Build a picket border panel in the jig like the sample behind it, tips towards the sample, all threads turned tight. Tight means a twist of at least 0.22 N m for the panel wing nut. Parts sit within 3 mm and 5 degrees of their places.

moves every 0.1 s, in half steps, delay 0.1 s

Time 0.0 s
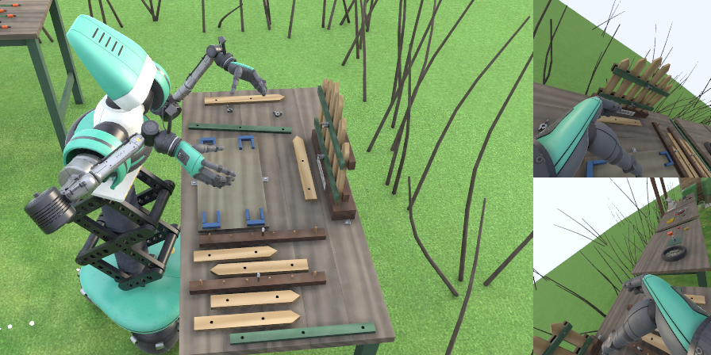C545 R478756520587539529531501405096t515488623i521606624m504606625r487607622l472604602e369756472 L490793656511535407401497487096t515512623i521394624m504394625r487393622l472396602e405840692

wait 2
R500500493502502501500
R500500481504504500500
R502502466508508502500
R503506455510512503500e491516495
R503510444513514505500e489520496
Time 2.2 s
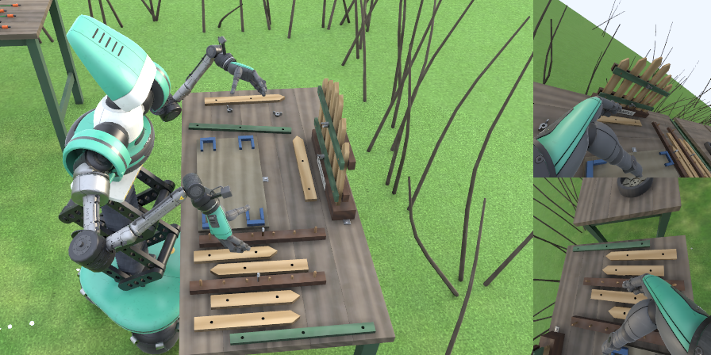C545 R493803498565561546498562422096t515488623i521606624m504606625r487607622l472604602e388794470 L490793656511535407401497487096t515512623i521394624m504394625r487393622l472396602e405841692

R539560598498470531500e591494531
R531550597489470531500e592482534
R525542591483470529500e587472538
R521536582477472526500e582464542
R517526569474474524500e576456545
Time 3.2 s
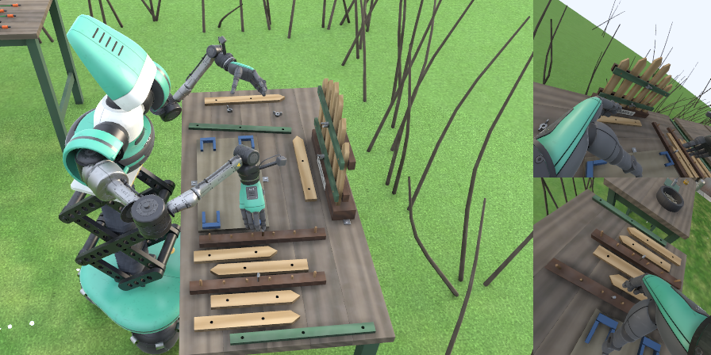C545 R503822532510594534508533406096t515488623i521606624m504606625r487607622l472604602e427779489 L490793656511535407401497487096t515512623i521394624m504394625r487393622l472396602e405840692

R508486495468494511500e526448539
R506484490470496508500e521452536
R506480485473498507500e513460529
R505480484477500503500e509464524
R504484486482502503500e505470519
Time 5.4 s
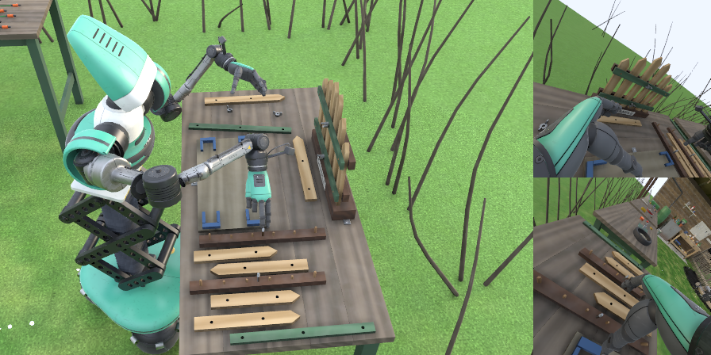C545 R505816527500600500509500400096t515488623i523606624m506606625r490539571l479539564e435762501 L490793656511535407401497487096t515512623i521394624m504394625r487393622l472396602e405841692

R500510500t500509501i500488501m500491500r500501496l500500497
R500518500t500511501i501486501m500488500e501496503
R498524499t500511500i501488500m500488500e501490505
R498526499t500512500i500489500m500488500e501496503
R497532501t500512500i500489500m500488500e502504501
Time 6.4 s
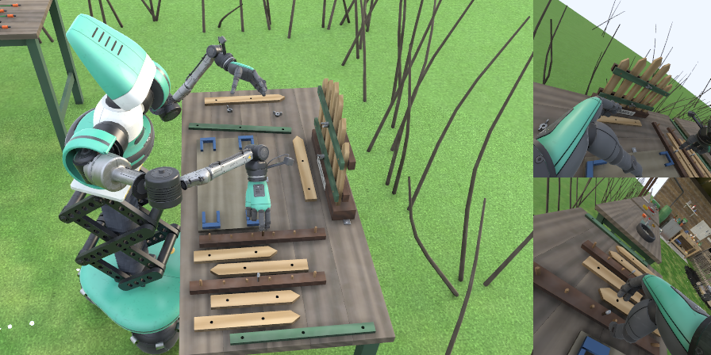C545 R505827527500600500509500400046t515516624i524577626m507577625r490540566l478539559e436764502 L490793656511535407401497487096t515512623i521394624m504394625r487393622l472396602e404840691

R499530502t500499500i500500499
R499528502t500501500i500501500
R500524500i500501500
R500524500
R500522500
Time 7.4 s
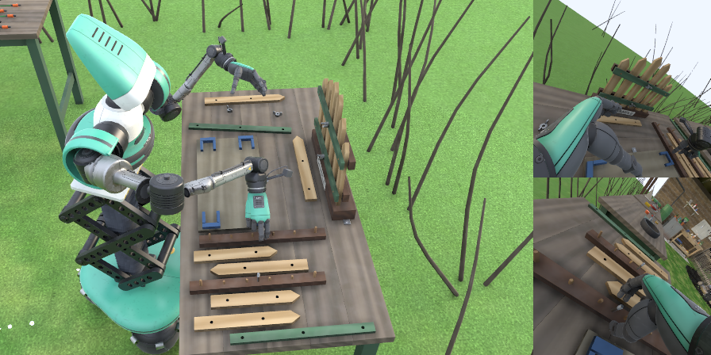C545 R505840527500600500509500400044t515517624i524576625m507576625r490540566l478539559e437770502 L490793656511535407401497487096t515512623i521394624m504394625r487393622l472396602e404840691

R500538500
R500530500
R500516500
hold
hold
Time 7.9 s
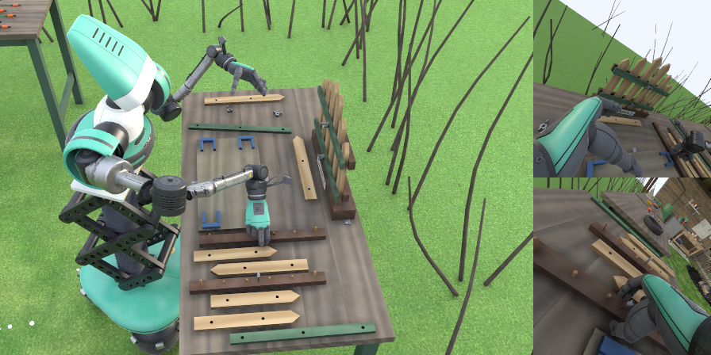C545 R505847527500600500510500400043t515517624i524576625m507576625r490540566l478539559e438773503 L490793656511535407401497487096t515512623i521394624m504394625r487393622l472396602e405840692

R500502500
hold
Lm500503500
Li498500500m500520498r500513502l500503502
R498500499500500500500m499501500 Li496500500m501547483r501546492l502524507
Li495500500m502555459r502561468l506556494
Lm502539454r502549450l507561465
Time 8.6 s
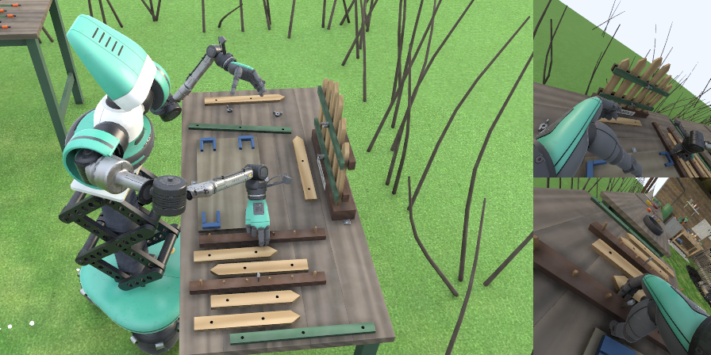C545 R505848527500600499509499400043t515517624i524576625m506575625r490540566l478539559e438773503 L490793656511535407401497487091t515512623i519394624m504418622r488412623l472403606e405840692

Li498500500m501515468r501520454l504537454
Lr501504475l501509465
Lm500500496l500500488
Rt500501500i500499500m501499500 Lt500499500i500501500l501499495
Rt500505500i500495500m501495500 Lt500494501i500507501
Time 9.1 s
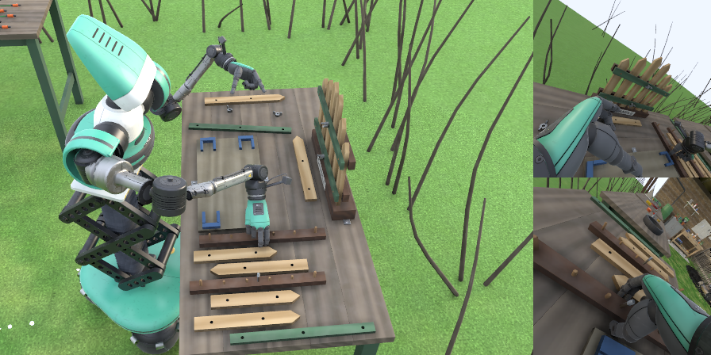C545 R505848527500600499509499400044t515517624i524576625m506576625r490540566l478539559e438773503 L490793656511535407401497487072t515512623i515395624m506456575r490460567l478462562e405840692

R500500500 Lt500489501i500511501
Rt500505500i500495500m500495500 Lt500485501i500514501
Rt500504500i500501500m500495500 Lt500487500i500514500
Rt500499500m500498500 Lt500488500i500512500
Rt500504499i500497499r500500499 Lt500496500i500504500
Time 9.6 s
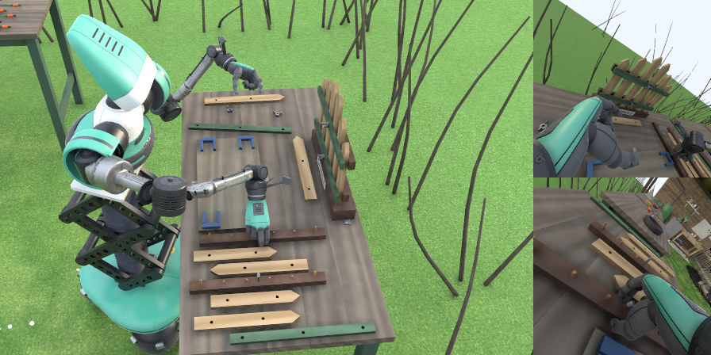C545 R505848527500600499509499400034t515522625i524571626m507571625r490540566l478539559e438773503 L490793656511535407401497487048t515497624i516411625m506456574r490460566l479461560e405840692

Rt500510498i499493499m500496499r500500497l501501498 Lt500498500i500501500
Rt501515497i499491499m499494498 Lt500498500i500502500
Ri499494499r500500497l501501497 Lt500492500i500508500m500500499r500499499l500500499
Rt501515497i499493499m500493498r500500497 Lt499500500i500501500r500500499
Rm500493498r500500497l500500498 Lt500499500i500501500m500501500
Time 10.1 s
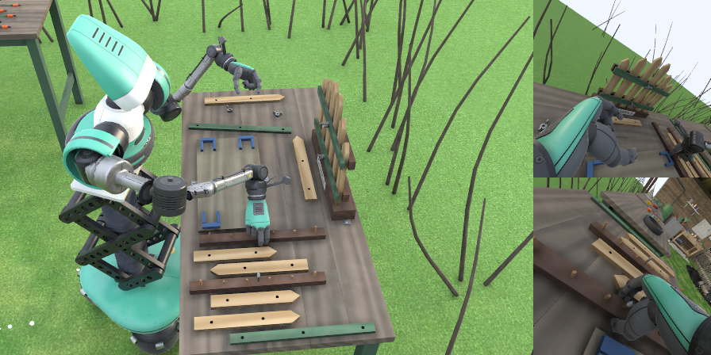C545 R505848527500600499509499400032t515523624i524570625m506570625r490540563l479540557e438773503 L490793656511535407401497487037t515489624i516419625m506456574r490460566l479461560e405840692

Rr500500497l500500498 Li500498500m500500501
R500484500r500500497l500500498 L503500507506506501500t500499500r500500501l500500501
R500464500 L510504515513512501500
R500434500r500501497l500501498 L517506522522520502500
R499410502 L521510527528524500500
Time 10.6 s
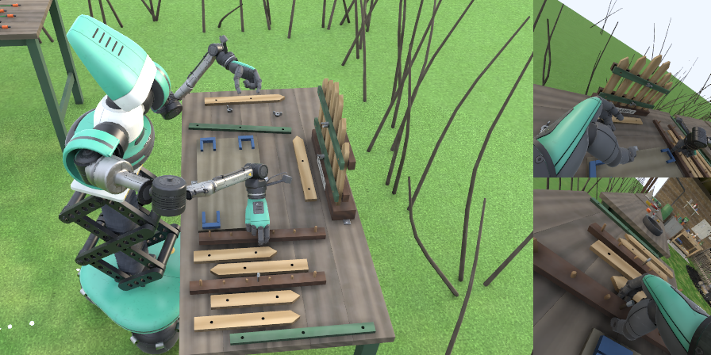C545 R505845527500600499509499400031t515524624i523570626m506570625r491540559l479540554e438772503 L490794657507539408401497490036t515488624i516419625m506456575r490460566l479461560e406838694

R498406515500490500500e489454498 L522510529531528500500
R493418535500476500500i500492498r499501499l500501498e488452500 L523510532532528498500
R488448551500466500500 L523510532530528497500
R489474558499462502500 L521512531530526497500
R490492559500460500500r500501499 L522510529529526494500
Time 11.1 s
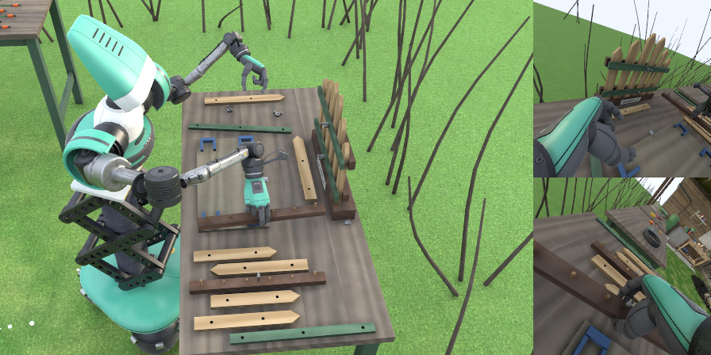C545 R504826533500600500522500403031t515523624i524570626m506570625r490541557l478542551e435763502 L495797665488561422401497513036t515488624i516419625m506456575r490460566l478461560e416826705

R489498561500460500500 L523512528530528492500
R487500562500460500500 L520512528531528491500
R487498562500460500500 L520510528530526488500
R489498561500460500500e502490508 L520512528529526487500
R489498561502460501500e502492508 L520512528529528487500
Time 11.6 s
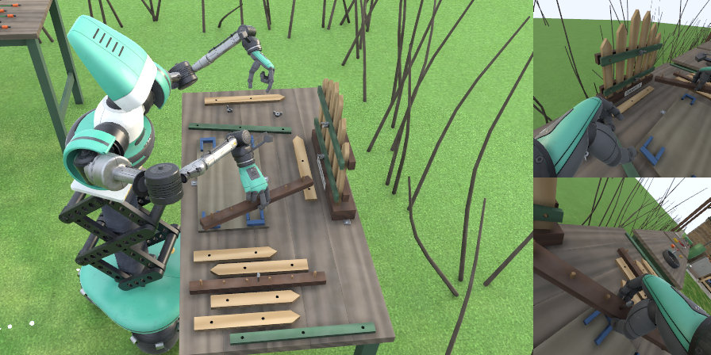C545 R501825548500600499554499416031t515523624i524569625m506570625r490542556l478542551e436762503 L501801673477580444407498536036t515488624i516419625m506456575r490460566l478461560e422813711

R489498561502460501500e502492508 L519512527527528486500
R488498560500460500500e504496509 L518512529526526483500
R488498560500460500500e504496509 L518514529526526483500
R488498560500460500500e506498510 L518514529526528483500
R489498561503460499500e506496510 L519512527526528480500
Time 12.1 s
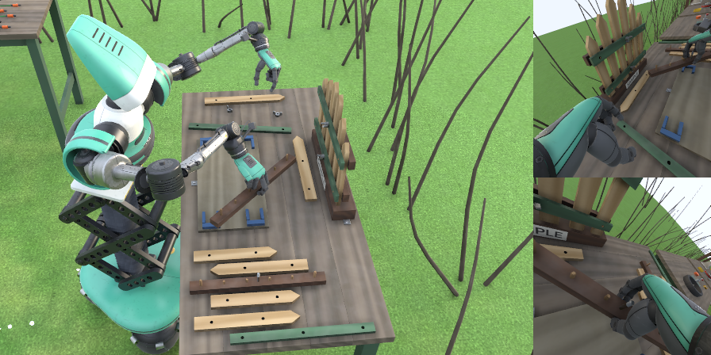C545 R499825563500600499580499440031t515523624i524569625m506570625r490542556l478542551e437760506 L505805681477593470417498556036t515488624i516419625m506456575r490460566l478461560e426804713

R489500561502460501500 L519516527524528479500
R489498561500460500500 L518514529522526478500
R488498560500460500500 L517514531520528477500
R487498562500460500500 L515514530520528475500
R488498560502460501500 L515516530520528475500
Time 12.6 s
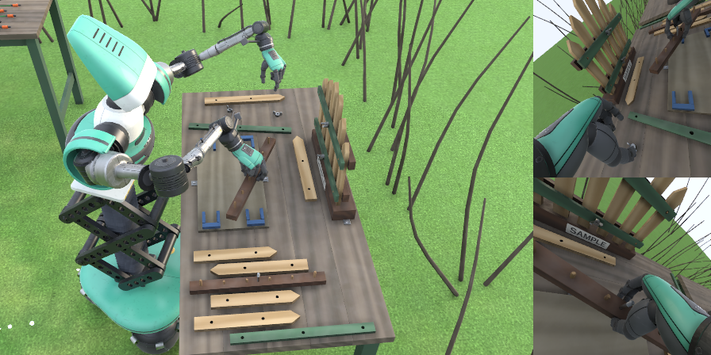C545 R496825579500600499596500471031t515523624i524569625m506570625r490542556l478542551e439760509 L511809690490599493433498574036t515488624i516419625m506456575r490460566l478461560e429801713

R489502561502460501500e509504517 L515516530520528475500
R490506559503462499500e509504520 L516514533518528474500
R491524550501468498500e510510515 L514514532515526474500
R491546539500474500500e512522514 L514518532514526473500
R496556523500484500500 L516516533512528472500
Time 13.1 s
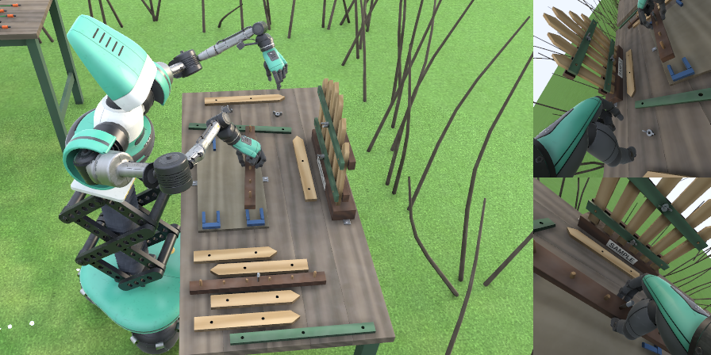C545 R494827593500600499600500503031t515523624i524569625m506570625r490542556l478542551e441762514 L515813698513599508452499588036t515488624i516419625m506456575r490460566l478461560e427802713

R498556508 L516518533513528470500
R500536500 L516516533511528469500
R498516499 L513518533508528470500
L514516536508528470500
L515516534507528469500
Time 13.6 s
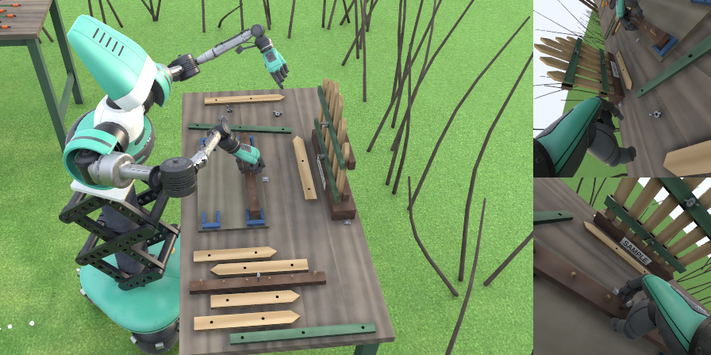C545 R494838596500600499599500510031t515523624i524569625m506570625r490542556l478542551e443767515 L521818706540591511474500597036t515488624i516419625m506456575r490460566l478461560e424806713

L515518534504528470500
L515520534504528470500
L515520537502526469500
L516518535501526468500
L515518534499526471500
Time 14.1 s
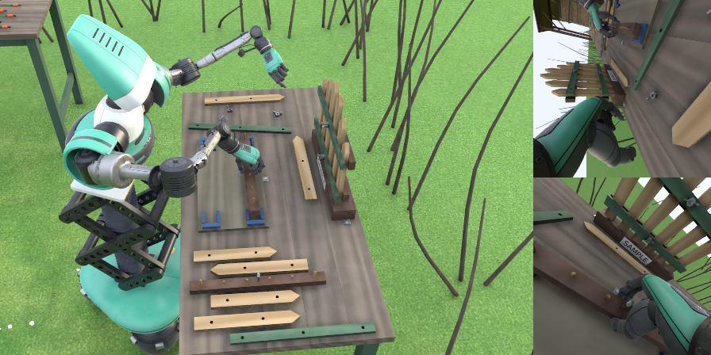C545 R493838596500600499599500510031t515523624i524569625m506570625r490542556l478542551e443767515 L525822715564577501498500600036t515488624i516419625m506456575r490460566l478461560e425810711

L514516532499524474500
Rt503514497i498492498r500501500 L512514526499518478500
L509512520499514483500
L505508512499510490500
hold
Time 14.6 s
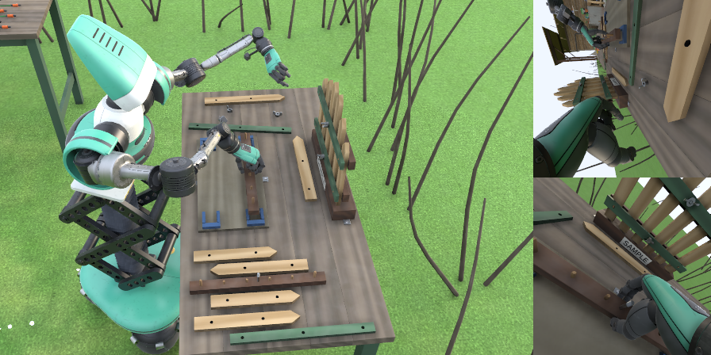C545 R493838596500600499600500510031t516523625i523570625m506569625r490543556l478542551e443767515 L529825721578562487516501599036t515488624i516419625m506456575r490460566l478461560e431809708

Rt500515496m500494498
hold
hold
hold
Rl501499502
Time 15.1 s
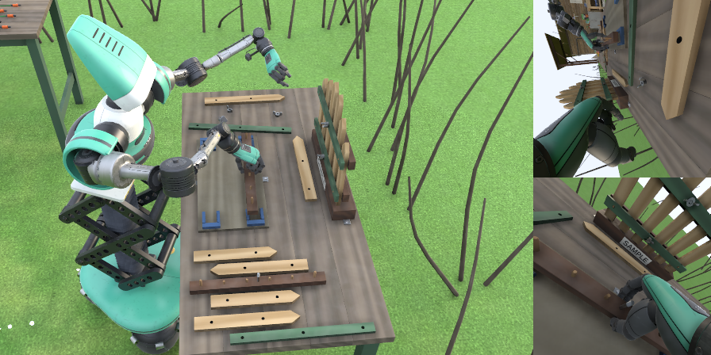C545 R493838596500600499600500510031t516523624i523570625m506569625r490543556l478542551e443767515 L530826722578560485519500598036t515488624i516419625m506456575r490460566l478461560e432808708

hold
Rl501499502
Rl501499502
hold
Rl501499502 L500500500
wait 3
R505506496504498500500
R509516493507496500500
R509520493505496499500
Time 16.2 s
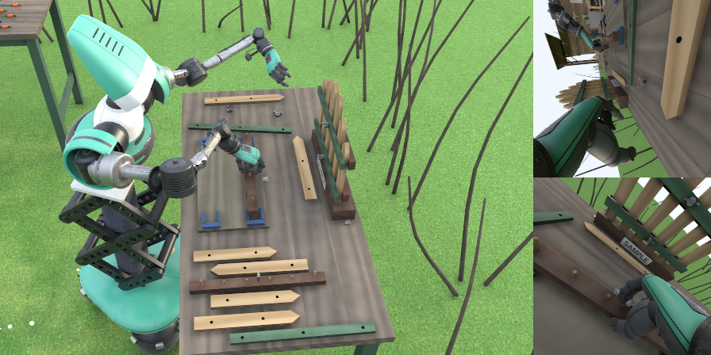C545 R494839596500600501599500511031t516523624i523570625m506569625r490543556l479539554e443767515 L530826722578560485518501598036t515488624i516419625m506456575r490460566l478461560e432808708

R503518499
R500516500
R499516502
R500510500
hold
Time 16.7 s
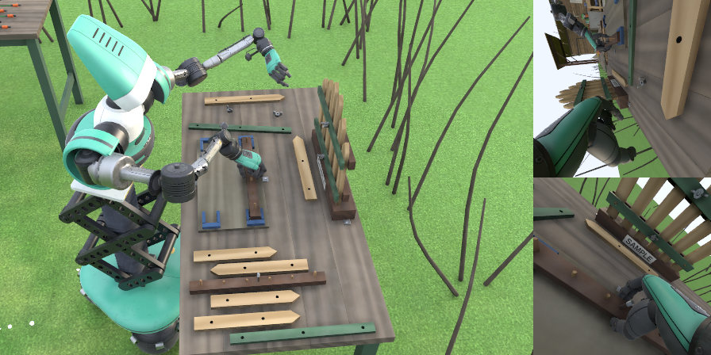C545 R495844596501600502599499512031t516523624i523570625m506569625r490543556l479539554e443771514 L530826722578560485518501598036t515488624i516419625m506456575r490460566l478461560e432808708

R498500499
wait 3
R500500500t500508498i500496499m500497499l500499501
Rt500501500i500500501m500499500l500500501
Rt500499500i500501500m500501500l500501500
Rt500499500i500502500m500502500l500501499
Rt500498500i500502500m500503500
Rt500498500i500503500m500503500
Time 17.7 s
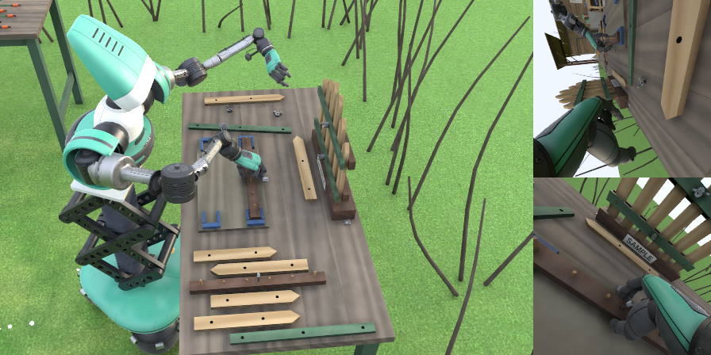C545 R495845596501600502599499512035t516521624i523571626m506571625r490543556l478540554e443771514 L530826722578560485518500598036t515488624i516419625m506456575r490460566l478461560e432808708

Rt500494500i500506500m500507500r500498503l500500502
Rr500499503l501499503
Rr500498507
Rr500500504l501499503
Rt499500500i500501500r500500504
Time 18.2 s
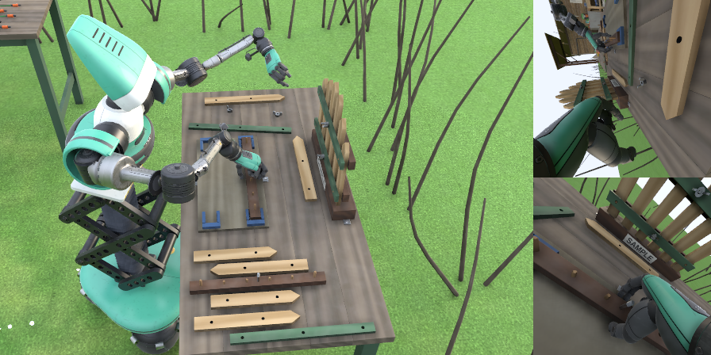C545 R495845596501600502599499512048t516515624i523578626m506578625r490541561l479539557e443771514 L530826722578560485518500598036t515488624i516419625m506456575r490460566l478461560e432808708

Rr500500502
R500488500r500500502l500501501e498490499
R498466499r500500502e495476497
R498436499e491466495
R498410499r500499501e487458490
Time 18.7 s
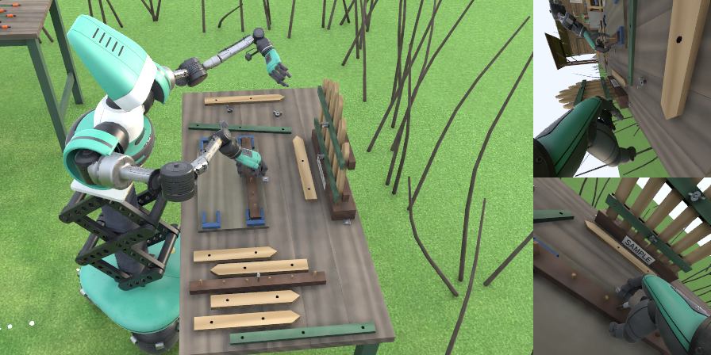C545 R495841596501600502599499512048t515515624i523578626m506579625r490541565l479539559e443770514 L530826722578560485518500598036t515488624i516419625m506456575r490460566l478461560e432808708

R497412477500492500500e476460470
R492438439499478502500r500499501e458474433
R489468405499468502500e440494401
R486488387500462500500e426512391
R485498384500460500500e419518398
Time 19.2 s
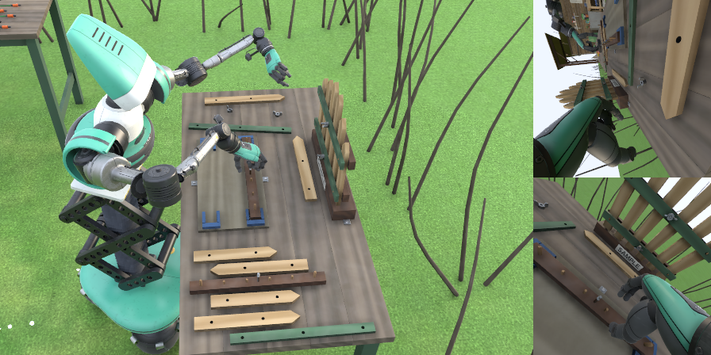C545 R493825583501600502596499527048t515515624i523578626m506579625r490540566l479539559e435762501 L530826722578560485518501598036t515488624i516419625m506456575r490460566l478461560e432808708

R485496384499460502500e413518408
R484500386499460502500e411526419
R485498384499460502500e413528432
R486500382499458502500e417532444
R488498383498458499500e424532455
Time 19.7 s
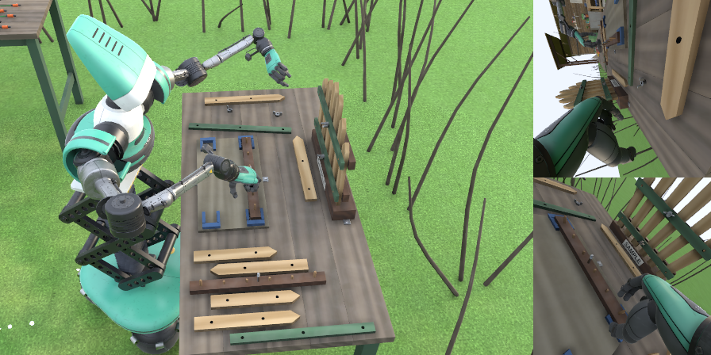C545 R489825554500600502582499558048t515515624i523578626m506579625r490540566l479539559e413768479 L530826722578560485518501598036t515488624i516419625m506456575r490460566l478461560e432808708

R485498384498458499500e433526467
R485500384497458501500
R487494385500458500500
R485504384500458500500
R487500385498458499500
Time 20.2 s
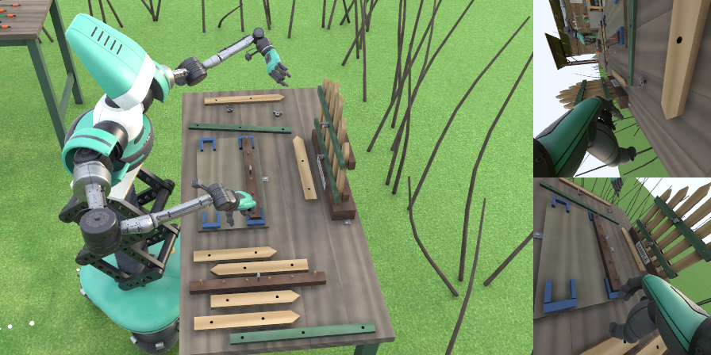C545 R485825524500600501557499582048t515515624i523578626m506579625r490540566l479539559e398774471 L529826722578560485518501598036t515488624i516419625m506456575r490460566l479461560e432807708

R489498386497460501500
R488498391497462501500
R489498401498464499500e506500501
R491498418498470499500e512496503
R493498433497476501500e516494505
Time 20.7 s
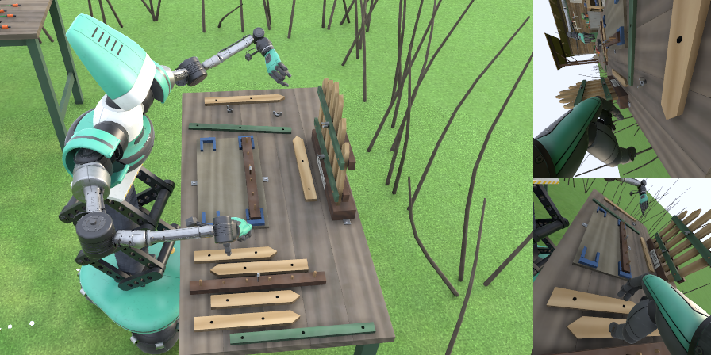C545 R481825497501600500529499596048t515515624i523578626m506579625r490540566l479539559e395777470 L529826722578560485518500598036t515488624i516419625m506456575r490460566l479461560e432807708

R496498456497484501500
R497500477
R499500495500496500500
R500498500
hold
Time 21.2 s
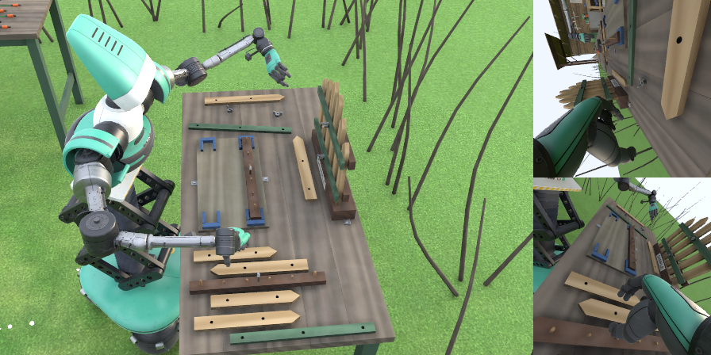C545 R480825489501600500519500598048t515515624i523578626m506579625r490540566l479539559e397777471 L530826722578560485518500598036t515488624i516419625m506456575r490460566l479461560e432808708

hold
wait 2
B500493506
B499481518
B498467532
B498456542
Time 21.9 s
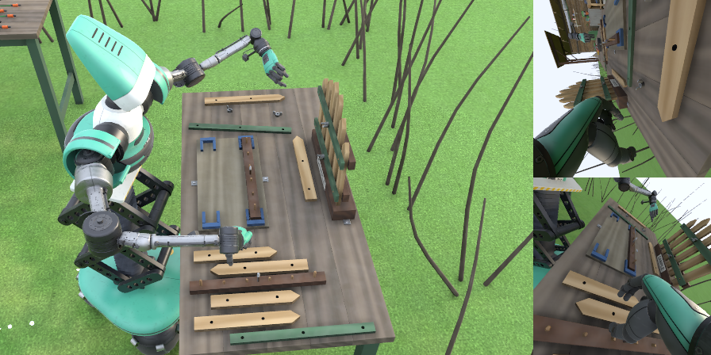C545 R483825490500600499516501599048t515515624i523578626m506579625r490540566l479539559e399777469 L525827723579560487515501599036t515488624i516419625m506456575r490460566l479461560e429808706

B498447549
B498443553
B499443555
B499446552
B499453545
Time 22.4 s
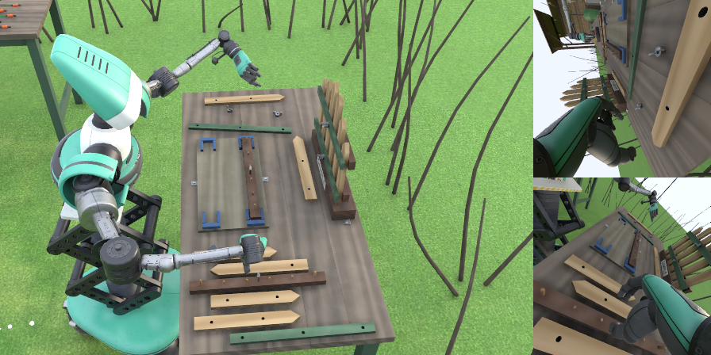C545 R495825483501600500498500600048t515515624i523578626m506579625r490540566l479539559e415777450 L496825720580560501498500600036t515488624i516419625m506456575r490460566l479461560e406808689

B498463535
B499477522
B499490510
hold
hold
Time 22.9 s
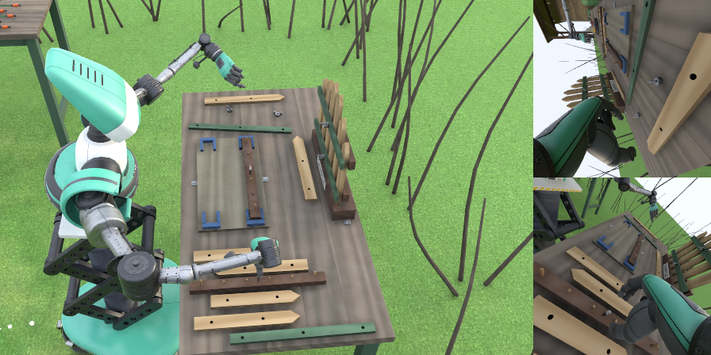C545 R502825481500600500490500599048t515515624i523578626m506579625r490540566l479539559e428777439 L482825717579560509489500599036t515488624i516419625m506456575r490460566l479461560e392808676

hold
hold
hold
hold
hold
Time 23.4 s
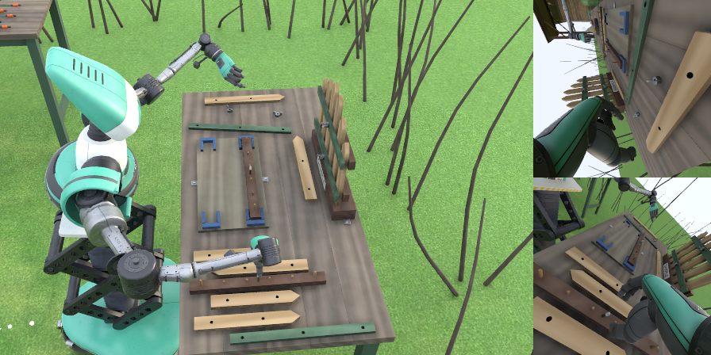C545 R502825481501600500490500599048t515515624i523578626m506579625r490540566l479539559e427777440 L482826718579560508489500599036t515488624i516419625m506456575r490460566l479461560e393808677

R499502502t500501500i500499500m500499500
R500524500t500502500
R501550498t501507499i500496499m500497499r500500499l500500499
R503570499t500501500i500499500m500499500r499500500l500500501
R502576501t500505499i500496499m500497499r500500499l500500499
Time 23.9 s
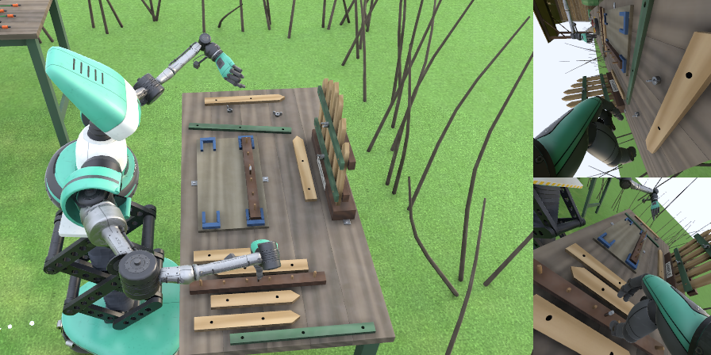C545 R502831481500600500490500599042t515519624i523576625m506577625r490540566l479539559e428778440 L482826718579560508489500599036t515488624i516419625m506456575r490460566l479461560e393808677

R501570503500502500500t500499500i500499500m500498500r500500501l500500501
R502560501t500503500i500498500r500500499l501500500
R502546501t500498501i500501501r500500501l500500501
R500534500
R500518500
